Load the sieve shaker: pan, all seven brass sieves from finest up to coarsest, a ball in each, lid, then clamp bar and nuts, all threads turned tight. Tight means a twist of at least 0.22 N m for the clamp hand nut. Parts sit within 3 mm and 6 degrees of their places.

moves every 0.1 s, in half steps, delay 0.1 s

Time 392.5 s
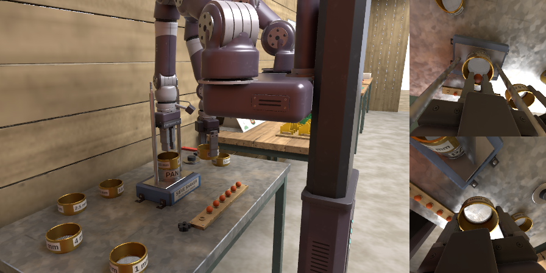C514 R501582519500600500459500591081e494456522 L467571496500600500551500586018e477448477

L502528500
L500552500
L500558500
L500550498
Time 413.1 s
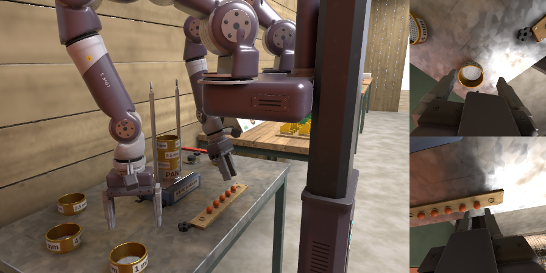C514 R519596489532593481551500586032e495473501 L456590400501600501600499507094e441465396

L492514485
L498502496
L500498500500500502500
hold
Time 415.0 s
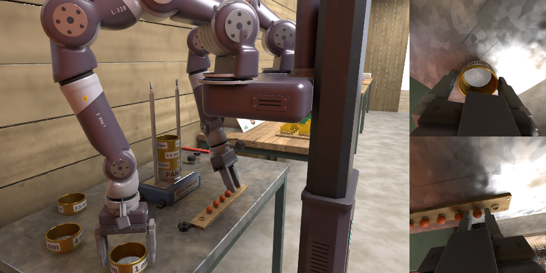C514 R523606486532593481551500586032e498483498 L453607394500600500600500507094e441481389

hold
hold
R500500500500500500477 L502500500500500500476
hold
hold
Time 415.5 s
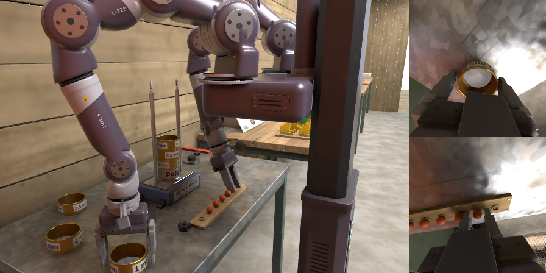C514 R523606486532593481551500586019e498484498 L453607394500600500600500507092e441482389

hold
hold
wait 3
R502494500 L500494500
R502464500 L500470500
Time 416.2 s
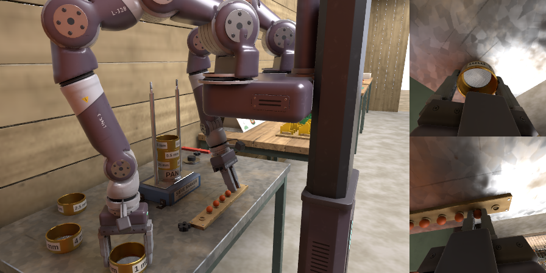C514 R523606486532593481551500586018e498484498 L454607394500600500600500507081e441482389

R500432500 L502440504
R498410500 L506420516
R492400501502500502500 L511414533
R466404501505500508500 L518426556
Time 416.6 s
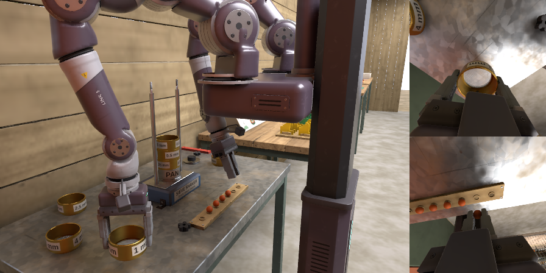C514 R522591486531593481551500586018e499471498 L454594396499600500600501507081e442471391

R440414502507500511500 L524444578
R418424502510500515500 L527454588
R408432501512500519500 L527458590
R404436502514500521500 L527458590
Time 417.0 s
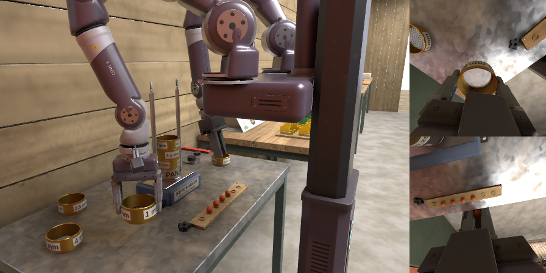C514 R508573487522597487551500586018e499451495 L459582412500600500600500508081e442459409

R402436502514500523500 L527458590
R402436504512500523500 L527458590
R400440506512500521500 L525458590
R398452520510500515500 L525458590500502498500
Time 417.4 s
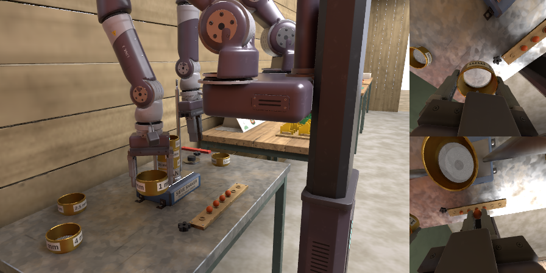C514 R488560487507600496551500586018e497436491 L464574431499600500600501508081e448450434

R399468532507500511500 L525462586
R417484538 L521468572502500500500
R441496532 L515476551
R468498517 L509488527
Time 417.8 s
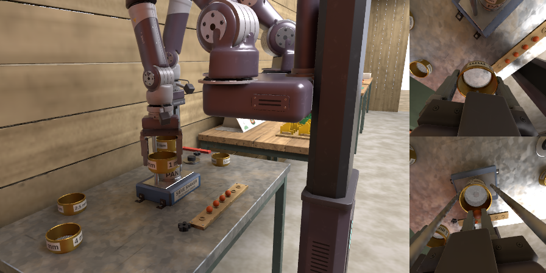C514 R469554493501600499552500586018e497433493 L469566448499600500600501507081e462441452

L503496510
R500500500
hold
hold
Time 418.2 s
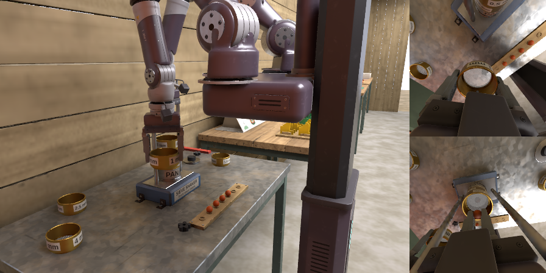C514 R466554495500600500551500586018e496434495 L469565450500600500600500507081e465439454

hold
R502528500
R504556498
R504562500
R502550500
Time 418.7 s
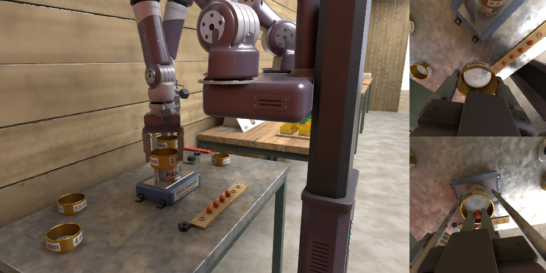C514 R467560495501600500552500586018e493438495 L469565450500600500600500507081e464439454

R502532500
R502516500500500502510
hold
hold
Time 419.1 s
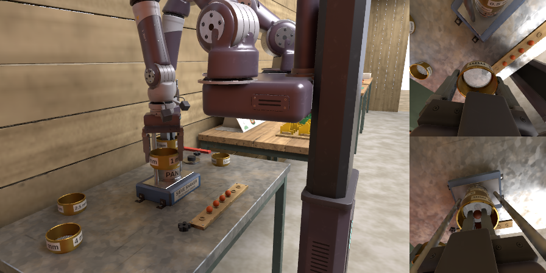C514 R467567495500600500551500586020e489444495 L469565450500600500600500507081e464439454

hold
hold
hold
R502494500
R502466498
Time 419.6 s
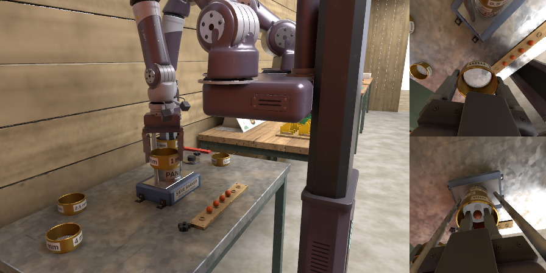C514 R467568495500600500552500586028e489444495 L469565450500600500600500507081e464439454

R508438495
R538442480
R571468469500496498500
R588500491500488498500
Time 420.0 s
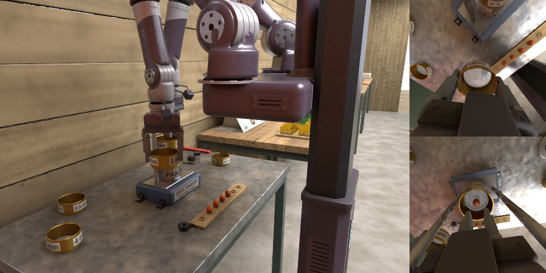C514 R472558492499600500551500586028e494436494 L469565450500600500600500507081e464439454

R585522524500480500540 L502496502
R567530546500478500540 L506490518
R547526550500480498540 L509484533
R539526550500480498526 L512482543
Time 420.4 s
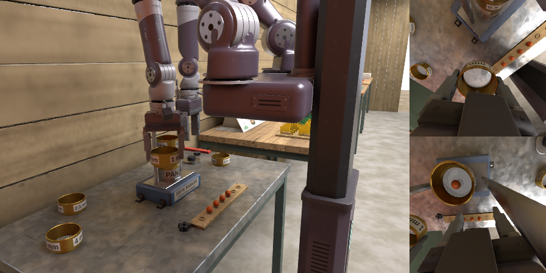C514 R487562497499600500539500592079e496435496 L470564452500600500600500507081e466438454

R542530560500476500500 L516474557
R548536574500472500500 L522466574500500500500
R551540583502470500500 L525460588
R549542590502470500500 L526458594
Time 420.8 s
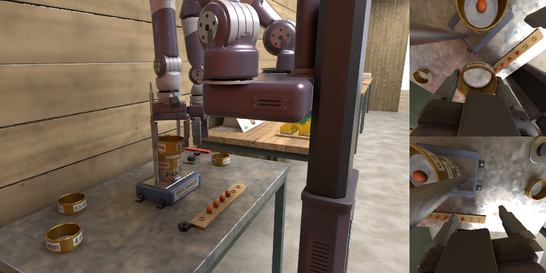C514 R496569511500600499522501598094e495441509 L474558466500600500600500507081e476433460

R543542590502470500500 L519460593
R537542591500468500500 L513460593
R536542593502468500500 L489468588
R532542595502470502500 L458480579
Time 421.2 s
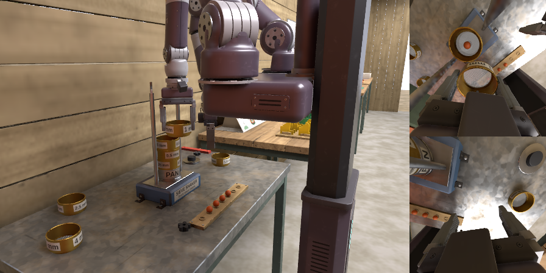C514 R504578531500600499499501600094e499450531 L477550485500600500600500507081e487427464

R530542595502470500500 L444492560
R528540596502468500500 L448498539
R528540596502468500500 L466498520
R530540595502470500500e577546526 L486498505e494502503
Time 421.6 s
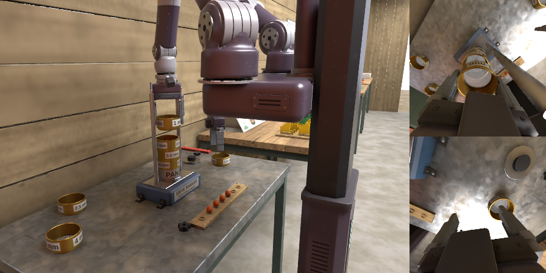C514 R511587551500600499476501597094e509459550 L467548496501600500600499507081e484430466

R524534582502474500500e561540522
R520524562502480502500
R510514539502488502500e510516535 Le502500498
R502508516e498508520
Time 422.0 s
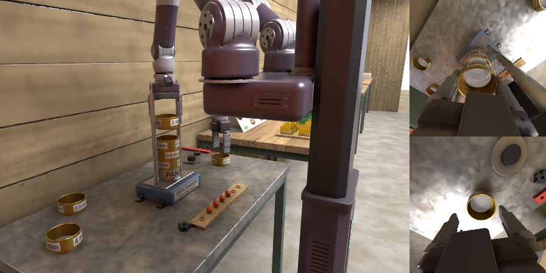C514 R516594567500600500460500592094e521467557 L466548497500600500600500507081e482430467

R500500502
hold
R502498498500500500500
R500498500
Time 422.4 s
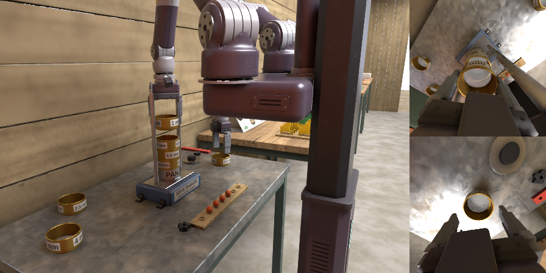C514 R516594568500600500459500591094e521468560 L466548497500600500600500507081e482430467

hold
hold
L502498496
hold
hold
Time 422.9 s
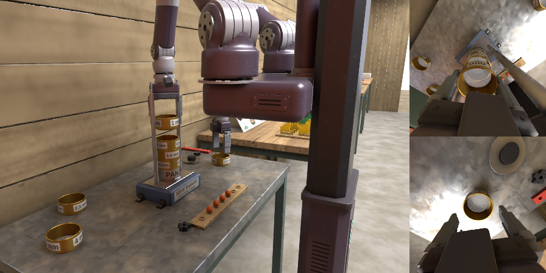C514 R516594568500600500459500591094e521468560 L466548497500600500600500507081e483430467

L500518500
L500538500
L500540500
L500530498
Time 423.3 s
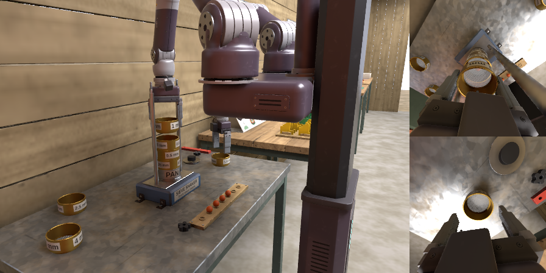C514 R516594568500600500459500591094e521468560 L466552497500600500600500507081e481433469

L502520498
L500514500
L500510500
L500506498
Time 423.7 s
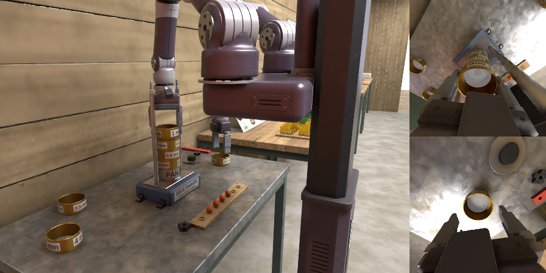C514 R516594568500600500459500591094e521468560 L466557497500600500600500507081e480437471

L502502498
hold
hold
L502502498498500500513
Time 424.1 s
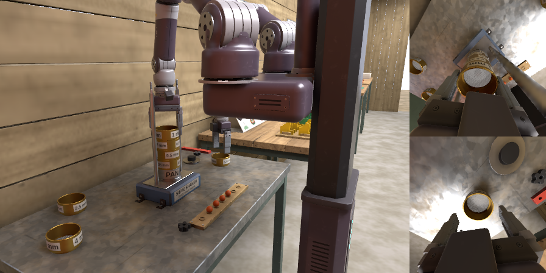C514 R516594568500600500459500591094e521468560 L466558497500600501600500507081e480438471

hold
hold
hold
R500504498 L500494498
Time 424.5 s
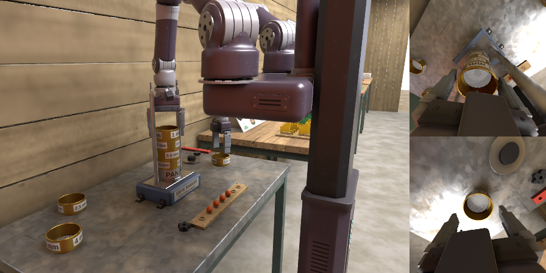C514 R516594568500600500459500591094e521468560 L466558497499600500600501507094e480438472

R500528500 L500468498
R498552502e491552513 L506440495e507478485
R500556500e493556513 L532442479e529448469
R500546498 L560460460
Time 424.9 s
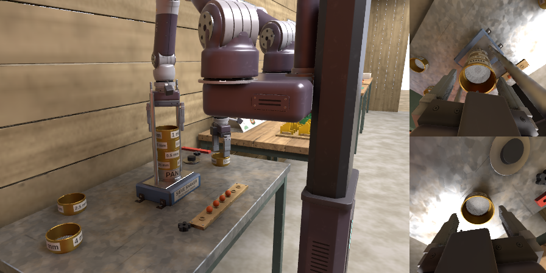C514 R516600568500600500459500591094e520473561 L466552497500600500600500507094e482433469

R502528498 L576486440500496498500
R500510500502500502476 L573508430498490496460
L549534427495480492460
R500500498500500500500 L521550428493472489460
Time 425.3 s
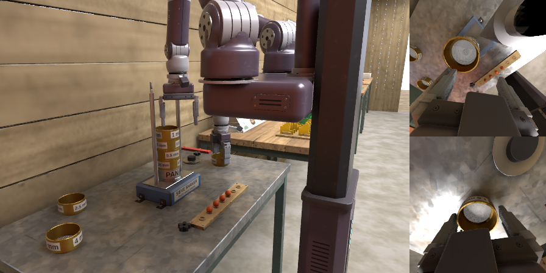C514 R516607568500600500459500591082e519480562 L480548486500600500599500511089e489426465

L499558428491468489474
L491560433489466489500
L489560435489466491500
R500494500 L491558435489466491500
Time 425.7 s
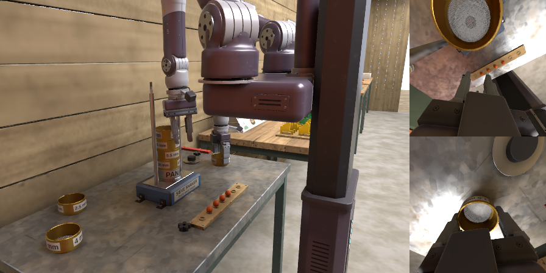C514 R516607568500600500459500591081e519480562 L481560472509599495594493532032e481435466

R500466500 L496556440489468491500
R500432496 L505558445487468493500
R496410478 L515558452487468493500
R492408457 L524558459485466493500
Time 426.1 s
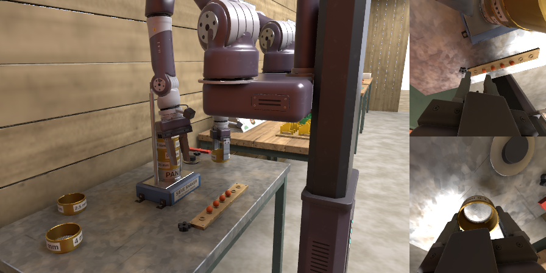C514 R515600568500600501459499591081e520473561 L480573460517598490583491555032e472447464

R485420431 L533556469485468495500
R481434411 L544556475485468495500
R478444404 L554556480485468495500
R478446402 L557552486485470495500
